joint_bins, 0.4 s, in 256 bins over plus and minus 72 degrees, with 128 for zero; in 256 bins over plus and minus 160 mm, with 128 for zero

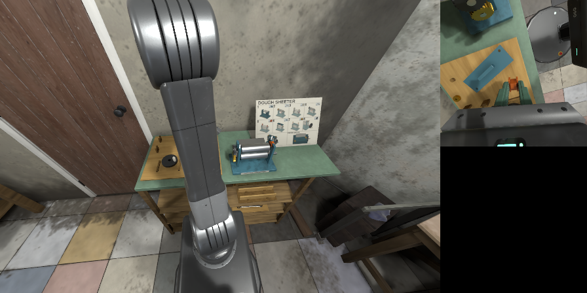R joints -17 21 107 0 52 -60, 424 41 157, 0 1 -100, -97 24 0, 20. Torso joints 459. Base. Head -5 44. Camera -88 -7 684, 71 -7 -70, -9 -100 0

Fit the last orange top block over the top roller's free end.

139 125 125 128 134 145 0 128 128 128 128 128 128
